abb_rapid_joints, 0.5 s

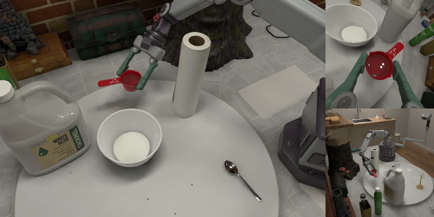R joints 14 69 64 -117 -56 -130, 584 17 123, 32 68 -66, 94 -33 12, 60. Camera 296 572 777, 20 -58 -79, -94 -33 1
MoveAbsJ [14.2,68.9,64.5,-117.4,-56.3,-129.7], vmax, fine, tool0;
g_MoveTo 60.2;

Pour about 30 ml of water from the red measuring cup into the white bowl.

MoveAbsJ [6.9,65.4,64.8,-121.8,-61.7,-128.7], vmax, fine, tool0;
g_MoveTo 50.6;
